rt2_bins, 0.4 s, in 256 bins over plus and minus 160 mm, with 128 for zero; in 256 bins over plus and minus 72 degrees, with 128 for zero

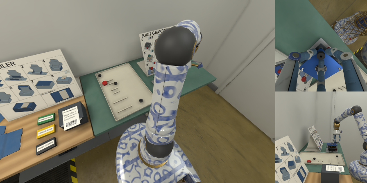R 338 -340 102, 0 0 -100, -26 97 0, 29, tips 0 -23 147, 20 11 146, -19 11 147. Base. Camera 6 118 612, 54 -27 -80, -45 -89 0

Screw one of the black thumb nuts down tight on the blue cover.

0 128 128 129 128 128 128 207 128 130 128 126 127 128 130 127 128 128 128 128
